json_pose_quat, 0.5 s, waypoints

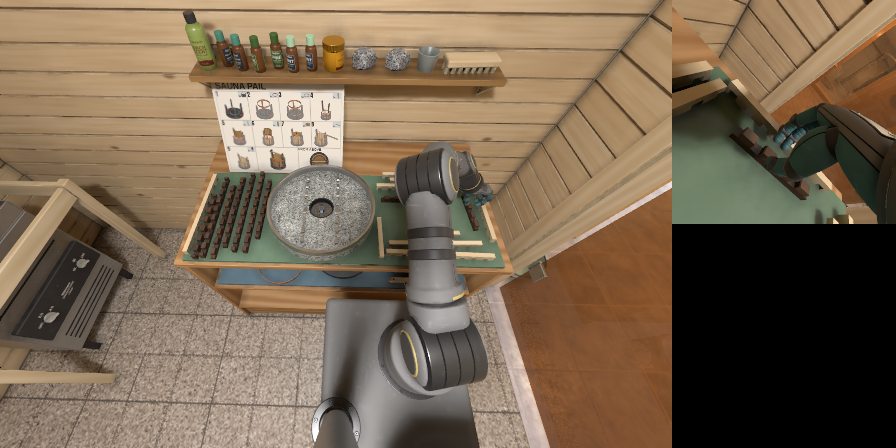R 517 -264 49, 0 -7 -100, 6 -100 7, 18, tips 13 25 104, 20 56 105, 6 55 105. Base. Head 2 58. Camera 9 161 719, 52 2 -85, 3 -100 0
{"arm": {"position": [0.517, -0.264, 0.049], "rotation": [0.034, 0.999, 0.032, 0.000], "gripper": 0.018, "thumb": [0.013, 0.025, 0.104], "index": [0.020, 0.056, 0.105], "middle": [0.006, 0.055, 0.105]}, "base": [0.000, 0.000, 0.000], "head": [0.032, 1.018]}

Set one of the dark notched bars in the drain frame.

{"arm": {"position": [0.517, -0.264, 0.036], "rotation": [0.033, 0.999, 0.032, 0.000], "gripper": 0.019, "thumb": [0.013, 0.023, 0.105], "index": [0.020, 0.056, 0.106], "middle": [0.006, 0.056, 0.106]}}
